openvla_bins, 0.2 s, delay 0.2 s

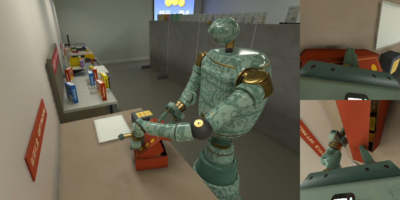R 73 134 1006, -70 71 -10, 62 67 42, 57. L -102 267 1035, -27 65 71, -7 -75 66, 0. Base. Camera 742, -1 -91 -42

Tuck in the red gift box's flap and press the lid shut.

122 137 131 128 128 128 132 128 128 128 128 128 128 1 128 128 128
